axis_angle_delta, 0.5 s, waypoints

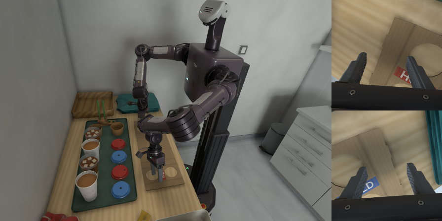R 358 -240 69, -5 -39 -92, -25 -89 39, 64. L 354 272 68, -5 39 -92, 27 -88 -39, 64. Base. Camera 515 817 838, -25 -80 -55, -97 24 9

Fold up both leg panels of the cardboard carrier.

right position: -2.4 -3.5 -0.7; rotation: 0.24 -0.22 -0.94 42.7
left position: -2.6 3.3 -0.6; rotation: -0.23 -0.22 0.95 42.8
base: 0.0 0.0 0.0
